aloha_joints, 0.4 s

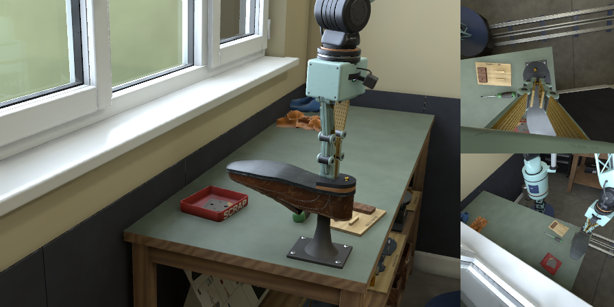R joints -45 46 93 0 41 76, 629 591 993, 0 0 -100, 52 86 0, 8. Torso joints 213. Base. Camera 692 1875 1429, 12 -94 -31, -99 -13 2
[-0.780, 0.807, 1.621, -0.005, 0.715, 1.326, 0.04, 0.213, 0.000, 0.000, 0.000]

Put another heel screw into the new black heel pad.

[-0.779, 0.809, 1.619, -0.004, 0.716, 1.952, 0.00, 0.213, 0.000, 0.000, 0.000]
